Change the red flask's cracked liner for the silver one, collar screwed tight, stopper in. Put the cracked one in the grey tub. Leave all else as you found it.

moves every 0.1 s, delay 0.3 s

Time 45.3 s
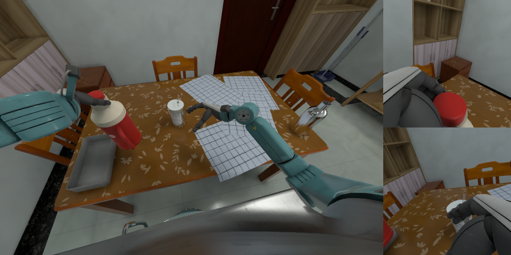C552 R501605342420556479477503597096t515488623i521606624m504606625e589602274 L425570332525566571594500466046t513484624i518424625m501422625e375547253 E487552

B501494502
B501495502
hold
B500499500
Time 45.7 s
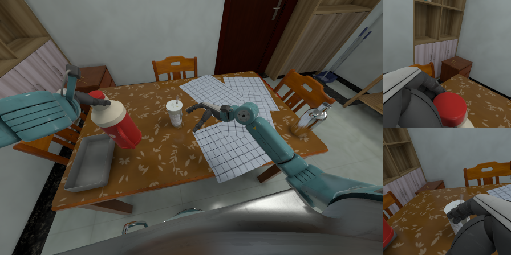C552 R501605342420556479477503597096t515488623i521606624m504606625e589602274 L425570332525566571594500466046t513484624i518424625m501422625e375547253 E487552

hold
B500498501
B501496501
B501494502
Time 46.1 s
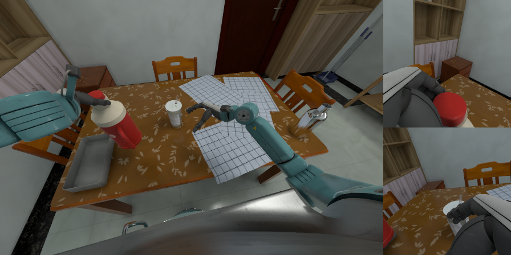C552 R501605342420556479477503597096t515488623i521606624m504606625e589602274 L425570332525566571594500466046t513484624i518424625m501422625e375547253 E487552

B501493502
B502491503
B502490504
B502488504
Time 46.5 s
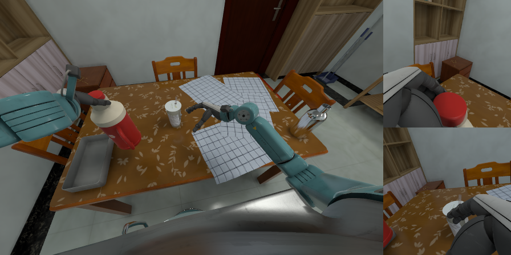C552 R501605342420556479477503597096t515488623i521606624m504606625e589602274 L425570332525566571594500466046t513484624i518424625m501422625e375547252 E487552

B502487504
B502486505
B502485506
B503484506
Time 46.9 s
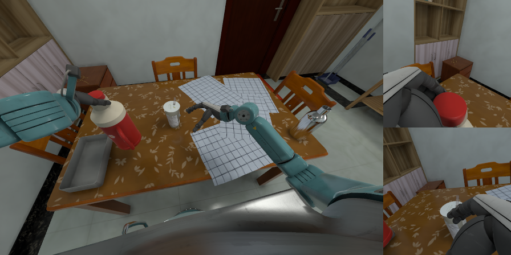C552 R501605342420556479477503597096t515488623i521606624m504606625e589602274 L425570332525566571594500466046t512484624i518424625m501422625e376547253 E487552

B503484505
B503484505
B503484506
B503484506
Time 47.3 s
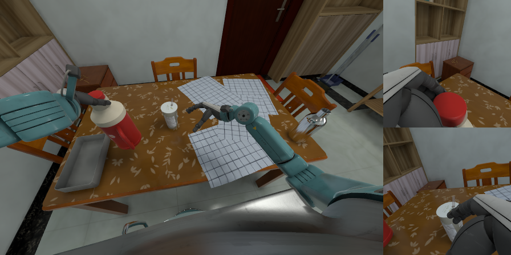C552 R501605342420556479477503597096t515488623i521606624m504606625e589602274 L425570332525566571594500466046t512484624i518424625m501422625e376547253 E487552

B502484505
B502485505
B503486505
B503486505
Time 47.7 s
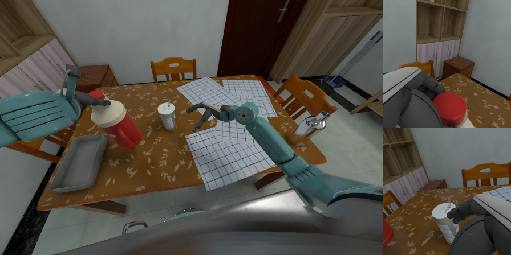C552 R501605342420556479477503597096t515488623i521606624m504606625e589602274 L425570332525566571594500466046t512484624i518424625m501422625e376547253 E487552

B502487504
B501489504
B501491503
B501493503
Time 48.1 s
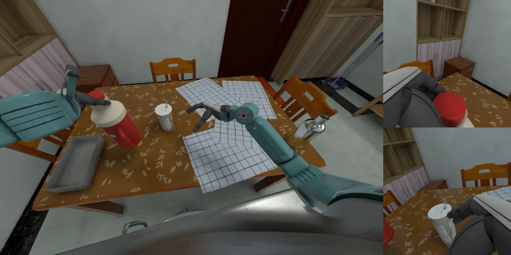C552 R501605342420556479477503597096t515488623i521606624m504606625e589602274 L425570332525566571594500466046t512484624i518424625m501422625e376547252 E487552

B501494502
B501495502
hold
hold
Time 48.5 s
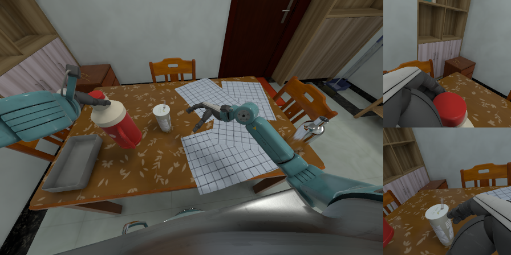C552 R501605342420556479477503597096t515488623i521606624m504606625e589602274 L425570332525566571594500466046t512484624i518424625m501422625e375547253 E487552

L499499499
hold
hold
hold
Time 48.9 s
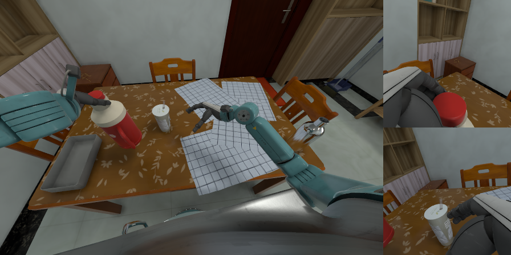C552 R501605342420556479477503597096t515488623i521606624m504606625e588602274 L425570332525566571594500466046t512484624i518424625m501422625e375547253 E487552

hold
hold
hold
hold
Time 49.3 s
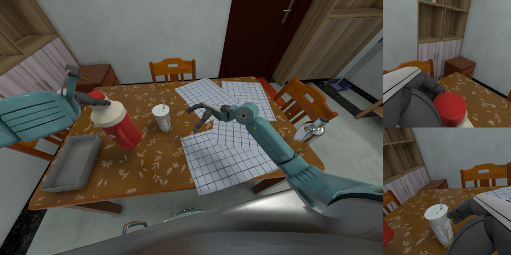C552 R501605342420556479477503597096t515488623i521606624m504606625e588602274 L425570332525566571594500466046t512484624i518424625m501422625e375547252 E487552

hold
hold
hold
hold
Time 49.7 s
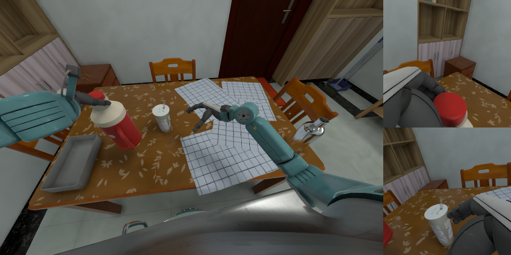C552 R501605342420556479477503597096t515488623i521606624m504606625e588602274 L425570332525566571594500466046t512484624i518424625m501422625e375547253 E487552

hold
hold
hold
L501495499500503500500
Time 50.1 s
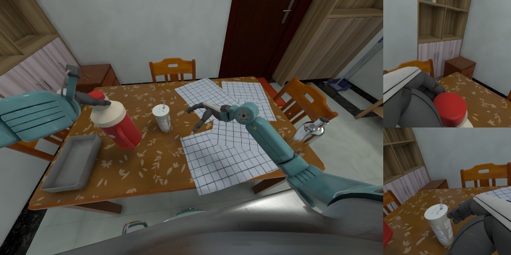C552 R501605342420556479477503597096t515488623i521606624m504606625e588602274 L425570332525566571594500466046t512484624i518424625m501422625e375547253 E487552

L503492499500507500500
L507495498500512500500
L512502497500516500500
L517510496500518500500
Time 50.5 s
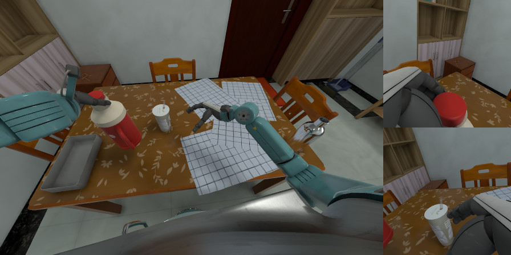C552 R501605342420556479477503597096t515488623i521606624m504606625e588602274 L425569332527566570593500464046t512484624i518424625m501422625e374546251 E487552

L520517495500519500500
L523522495500519500500
L524525494500519499500
L524525495500518499500
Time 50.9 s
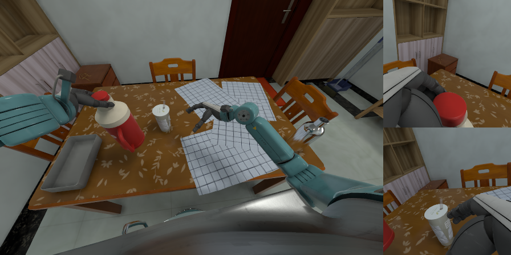C552 R501605342420556479477503597096t515488623i521606624m504606625e588602274 L431571330543566562582500443046t512484624i518424625m501422625e372547245 E487552

L524525495500518500500
L524524495500519500500
L524523495500519500500
L524522496500519500500
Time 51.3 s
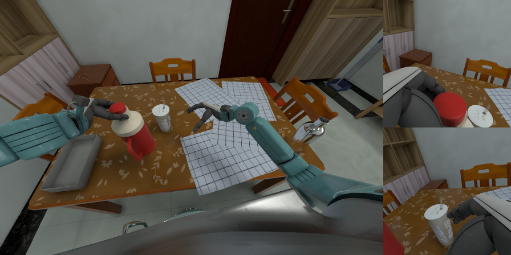C552 R501605342420556479477503597096t515488623i521606624m504606625e588602274 L442582328558566548564500423046t512484624i518424625m501422625e372552243 E487552

L524521496500519500500e504503508
L524520496500518499500e504501510
L524518496500518499500
L523518495500519500500
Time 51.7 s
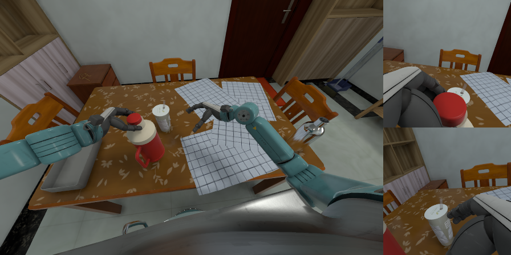C552 R501605342420556479477503597096t515488623i521606624m504606625e588602274 L453593325569566530540500408046t512484624i518424625m501422625e373555244 E487552

L523517496500519500500
L521516496500516500500
L517514497500513500500
L510514498500508500500
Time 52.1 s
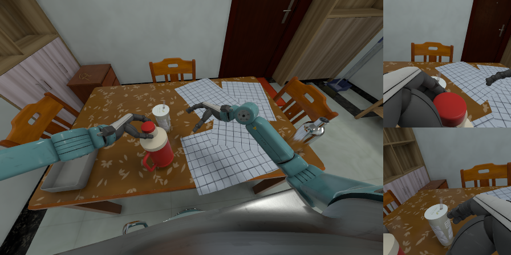C552 R501605342420556479477503597096t515488623i521606624m504606625e588602274 L463601323574566510514500401046t512484624i518424625m501422625e376555251 E487552

L504514499500504500500t504461488i502526493m502515496
L501510499t501486498i501509499m501505499
L500504500t500501500i499500500m500499500
Lt500501500i498498500
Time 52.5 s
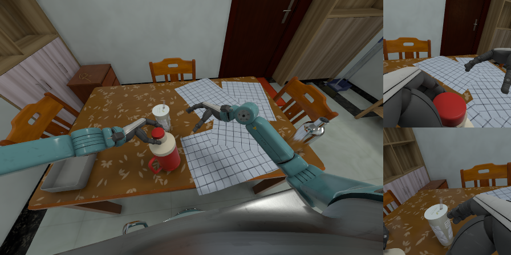C552 R501605342420556479477503597096t515488623i521606624m504606625e588602274 L469608321575566498498500400046t512484624i518424625m501422625e378555255 E487552

Lt500501500i498498500m500498500
Lt500501500i499498500m500498500
Lt500504499i500495500m500494500
Lt501510499i501489499m501489500
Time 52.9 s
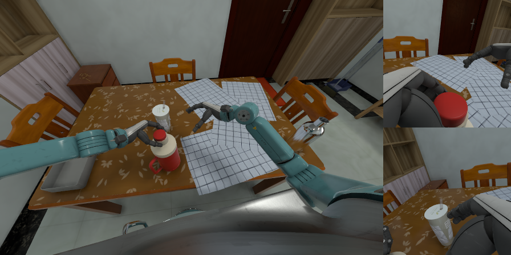C552 R501605342420556479477503597096t515488623i521606624m504606625e588602274 L470610321575566498497500400051t513487624i519422626m501420625e379556256 E487552

Lt502510499i503488499m502490500
Lt502505501i502494500m502495501
Lt501499501i502500500m502500500
Rt500498500i500503499m500501500 Lt501497501i501503500m501503500
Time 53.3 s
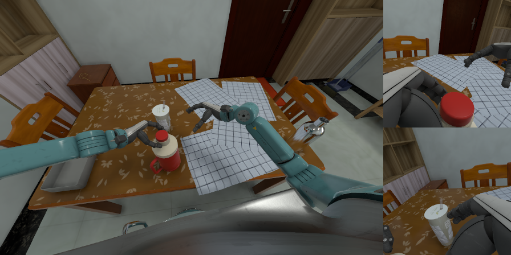C552 R501605342420556479477503597096t515488623i521606624m504606625e588602274 L469610321575566498497500400066t513494624i519414625m502412625e379556256 E487552

Rt500492496i500510495m500506497
Rt499484491i500518489m500514491
Rt501480487i500520486m500520486 Lt500499500
Rt501483487i500518486m500514488
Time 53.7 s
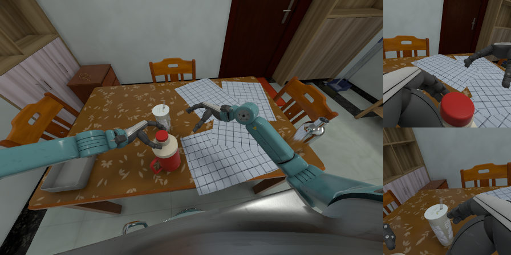C552 R501605342420556479477503597096t515487623i521607624m504607625e588602274 L469610321575566498497500400069t515495624i521412625m504411625e379556256 E487552

Ri500512488m500512490
Rt499496495i500504494m500506495
Rt498499498
Rt500501500i500497502m500500501
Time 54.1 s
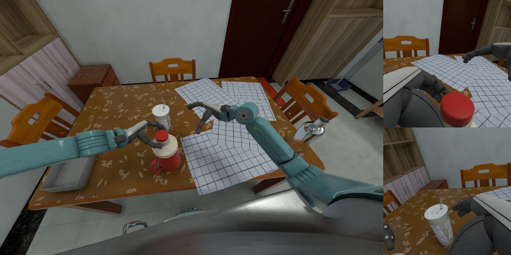C552 R501605342420556479477503597096t516466609i521628610m504625612e588602274 L469610321575566498497500400067t515494624i521412625m504412625e379556256 E487552

R499506496501501501500t500506506i500492507m500493506 L500493500
R497515490502502503500t501512510i500488510m500488510 L500482500
R495528480503504506500t500508507i500497502m500498501 L500468499499499500500
R493538473503505509500t500498498i500501500m500499500 L500456499498499501500
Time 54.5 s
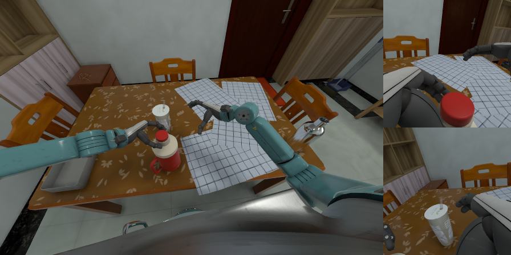C552 R501605342420556480477502597096t515464607i521629608m504630609e588602273 L469610321575566498497500400067t515494624i521412625m504412625e378555256 E487552

R492544470500505511500t500499499i500497502m500497502 L500458500495496503500
R492545470497504513500i500496504m500496504e499507463 L499469500490492505500
R494537476496503511500i500495504m500496504 L498480500486490506500
R496526483496502508500t500502502m500498502 L498485500485490507500t500499500i500502500m500501500
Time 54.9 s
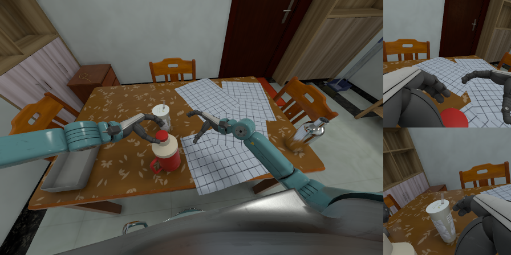C552 R498618333413548486482497598096t515471613i521624613m504624613e588607257 L469595322574567498499498400067t515494624i521412625m504412625e377543256 E487552

R498515491498501505500t500502502 L498488500486489507500t500495500i500505500m500505500
R500506497499501502500t500502501 L499489500487488507500
Rt500504502i500498501m500498500 L500489499489487508500t500498500i500502500m500501500
Rt500499499i500500499m500500499 L502488499491486508500t501487499i500509500m500504500
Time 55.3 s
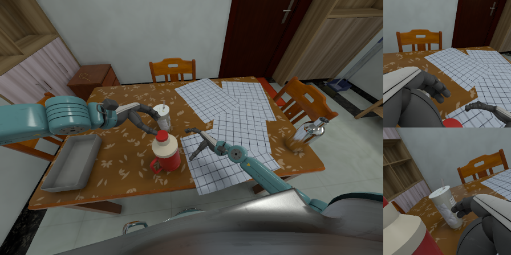C552 R496631324407534488487500599096t515473614i521618617m504619618e589608250 L468587321569572495514479403066t515494624i521413625m504412625e379533260 E487552

R500500500t500501501i500500499m500500499 L504488499496485509500t500499500i500501500m500501500
Ri500501499m500501500 L506489498500485510500
L507493498501485510500
L507498498501484510500e528482521
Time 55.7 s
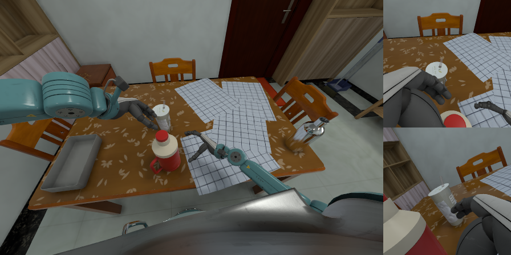C552 R496632324406533488487500599096t515475615i521617617m504618618e589608250 L468583321561579496536468412052t516485624i521420625m504417625e385526266 E487552

L506502498499484510500
L504505499497484510500
L503507500495484509500
L503508500495483509500
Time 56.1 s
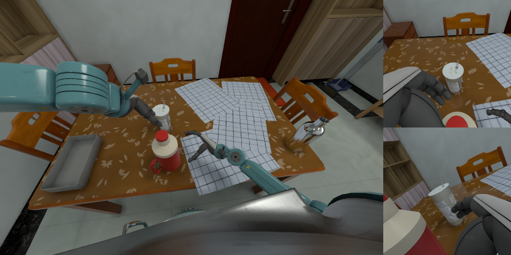C552 R496632324407533488487500599096t515476616i521618616m504619618e589608250 L470581321548587510559476423056t515489624i521418625m504417625e396518275 E487552

L504508500495483508500
L503509500495484508500
L502510500494484508500
L502510500493484508500
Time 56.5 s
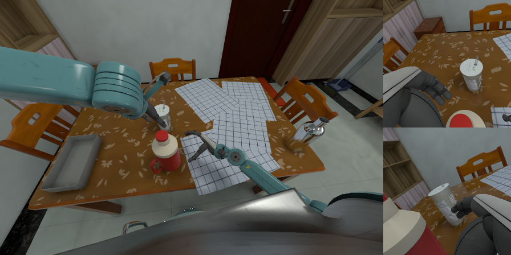C552 R496632324407533488487500599096t515476616i521618616m504619618e589608250 L471584321533593514579481441057t515489624i521418625m504417625e409516282 E487552

L503510500493484508500
L502511501493484508500
L501511501494484508500
L501511501494485507500
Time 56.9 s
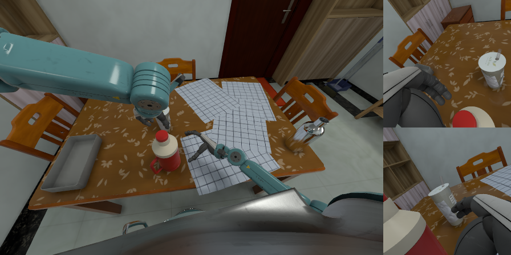C552 R496632324407533488487500599096t515476616i521618616m504619618e589608250 L471588321519598511592486463057t515489624i521418625m504417625e421518288 E487552

L502510500494487506500
L502508501495488506500
L501506501496491504500e511514504
L500504500498494503500e505514503
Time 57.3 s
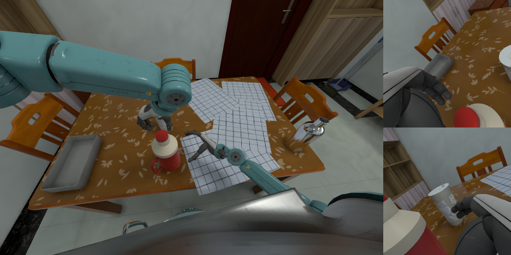C552 R496632324407533488487500599096t515476616i521618616m504619618e589608250 L471593321506600505599494486057t515489624i521418625m504417625e431522291 E487552

L500503500499497502500e501509501
L500501500
hold
L500500500
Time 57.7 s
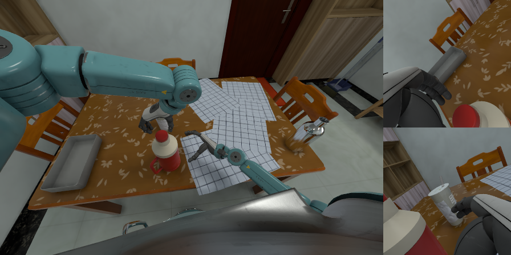C552 R496632324406533488487500599096t515476616i521618616m504619618e589608250 L472595320500600500600500498057t515489624i521418625m504417625e435527292 E487552

hold
R497501500
R488504499
R478507497e487506505
R470510496e485506509
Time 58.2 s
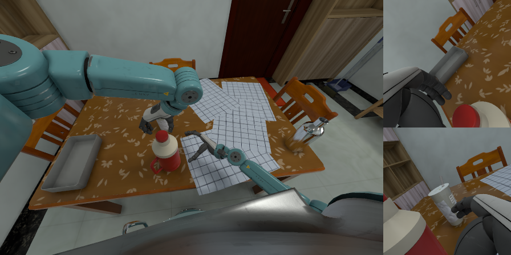C552 R496632324407533488487500599096t515476616i521618616m504619618e589608250 L472596321500600500600500499057t515489624i521418625m504417625e435528292 E487552

R466512496e481506511
R464512495e477506510
R466512495e475506506
R472510496
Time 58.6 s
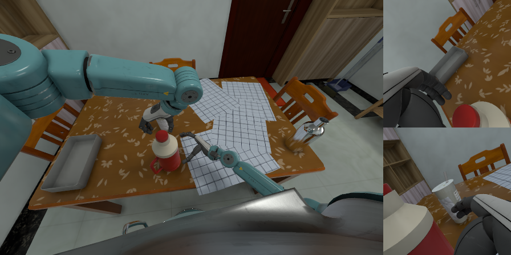C552 R486635322406533488487500599096t515476616i521618616m504619618e582610253 L472595321500600500600500499057t515489624i521418625m504417625e435528292 E487552

R480507498
R490504499
hold
hold
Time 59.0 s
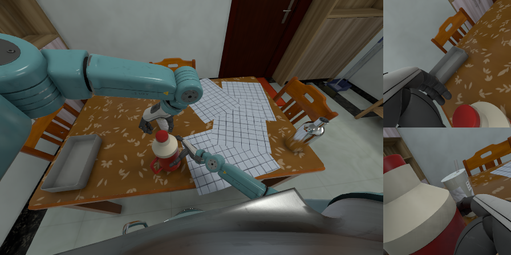C552 R473640321406533488487500599096t515476616i521618616m504619618e573612255 L472595321500600500600500499057t515489624i521418625m504417625e435528292 E487552

Rt500502501i500497502m500496502
Rt500505503i500496503m500495503
Ri500496503m500495503
Ri500496503m500496503
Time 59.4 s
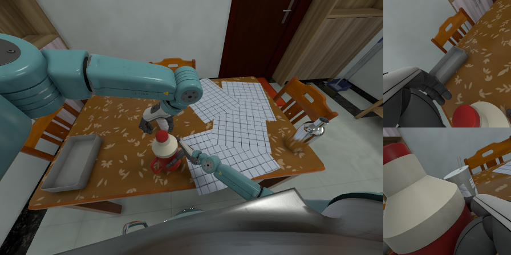C552 R471640321406533488487500599096t515476617i521618617m504618618e572612255 L472595321500600500600500499057t515489624i521418625m504417625e435528292 E487552

Rt500498499i500501500m500496503
Rt500497498i500501499m500495503
Rm500495503
Rm500494502
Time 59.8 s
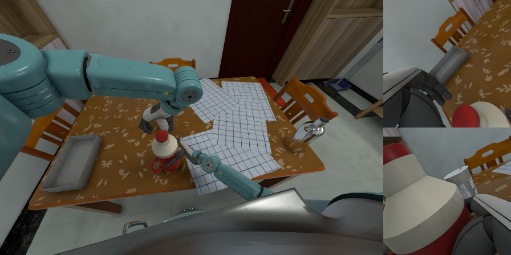C552 R471640321406533488487500599096t515480619i521615620m504612622e572612255 L472595321500600500600500499057t515489624i521418625m504417625e435528292 E487552

Rt500502501i500498501m500499500
R500500500t501521506i500485505m500492500
Rt502541508i499473507m500485501
Rt502549504i499467505m500480501
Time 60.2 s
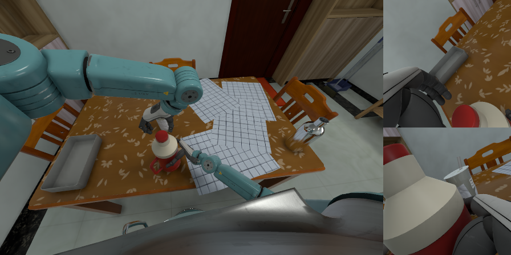C552 R471640321406533488487500599096t515478617i521615619m504608625e572612255 L472595321500600500600500499057t515489624i521418625m504417625e435528292 E487552

Rt502545502m500478501
Rt502548501i499469504m500476501
hold
hold
L498510501t500502500i500498500m500499500e497511501
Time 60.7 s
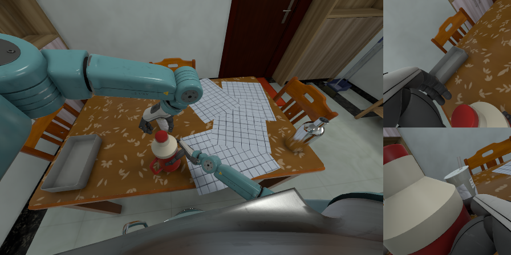C552 R471640321406533488487500599096t515487621i521605622m504605625e572612255 L472595321500600500600500499057t515489624i521418625m504417625e435528292 E487552

L496520501e497518502
L497524501e496521501
L499521500
Rt501547500m501475501 L500513500
L500505500
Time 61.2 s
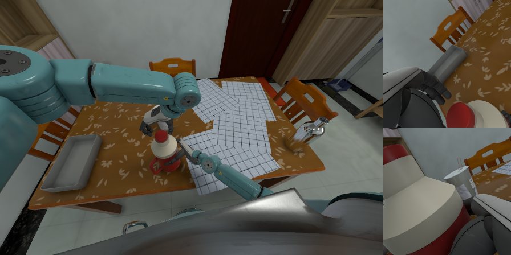C552 R471640320406533488487500599096t515488622i521606622m504606625e572612255 L471602321500600500600500499059t515490624i521416625m504416625e434534293 E487552

hold
Rt500545500i500466505m500472501
hold
Rt499542500i499467505 Lt500497500i500502500m500501500
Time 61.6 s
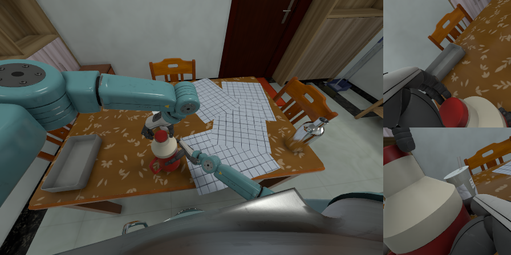C552 R471641321406533488487500599096t516489623i521608621m504608625e572612255 L471605321500600500600500499059t515491624i521416625m504416625e434536293 E487552

Rt499540500i499467505m500472501 L499500501t500492500i500505500m500502500
L499500502t500495500i500505500m500505500
Rt499538501i500468506 Lt500496500i500505500m500505500
Lt500496500i500505500m500505500
Rt498536501 Li500505500m500505500
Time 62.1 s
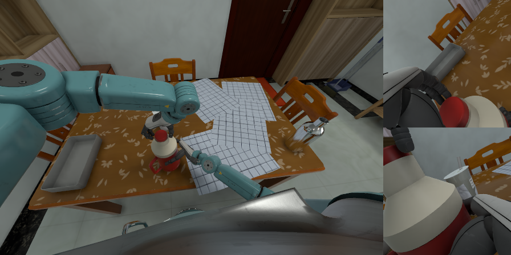C552 R471641321406533488487500599096t515490623i521610621m504609625e572612255 L470605321500600500600500499053t515486624i521419625m504417625e434536293 E487552

Ri500467506 Lt500496500i500504500m500505500
Rt498535501 Lt500501500i500499500m500505500
Lt501491499i500505500m500502500
Lt502473494i499517497m500507498
